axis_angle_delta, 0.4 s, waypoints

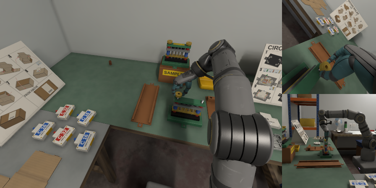R 468 116 947, 0 0 -100, -16 99 0, 13, tips 13 22 105, 13 57 105, 5 38 53. Base. Camera 20 178 1345, 71 17 -69, 23 -97 0

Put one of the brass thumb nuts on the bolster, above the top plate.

position: 0.0 0.0 -0.3; gripper: 0.0; thumb: 0.0 0.9 -0.2; index: 0.1 -0.9 -0.2; middle: 0.0 0.0 0.0
base: 0.0 0.0 0.0
